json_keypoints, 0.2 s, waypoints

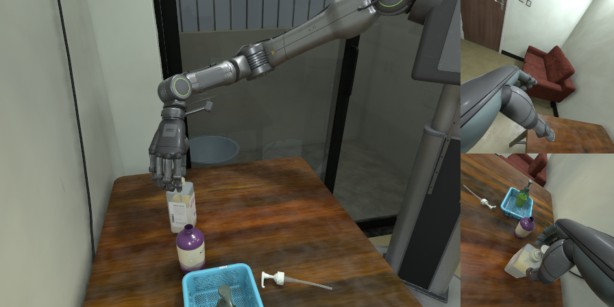R 537 -645 172, -1 0 -100, 87 49 -1, 57, tips 18 18 148, 25 93 150, 5 93 149, -15 94 145, -32 96 130. L 644 321 329, 71 -47 -52, -51 -85 8, 114, tips 18 13 147, 25 -124 148, 5 -124 149, -15 -125 145, -33 -123 122. Camera 1051 -113 647, -72 -50 -48, -56 83 -2
{"right": {"points": [537.4, -644.7, 292.3, 503.1, -664.1, 172.6, 570.2, -626.3, 172.0], "thumb": [17.5, 18.2, 147.9], "index": [24.6, 93.0, 149.5], "middle": [4.7, 93.2, 148.9], "ring": [-14.8, 93.8, 144.8], "little": [-32.3, 95.7, 130.4]}, "left": {"points": [559.3, 377.7, 391.5, 610.0, 263.7, 333.7, 678.9, 378.5, 323.6], "thumb": [17.9, 12.6, 147.0], "index": [25.1, -124.1, 148.4], "middle": [4.8, -124.5, 149.1], "ring": [-14.9, -125.3, 144.6], "little": [-33.4, -122.9, 122.4]}}

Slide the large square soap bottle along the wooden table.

{"right": {"points": [537.9, -645.9, 292.8, 513.2, -675.3, 172.8, 562.5, -616.2, 172.8], "thumb": [17.6, 18.5, 147.9], "index": [25.3, 93.1, 149.5], "middle": [4.7, 93.6, 148.9], "ring": [-14.8, 93.4, 144.8], "little": [-32.3, 95.9, 130.4]}, "left": {"points": [559.3, 377.8, 391.2, 610.0, 263.8, 333.7, 678.9, 378.5, 323.5]}}
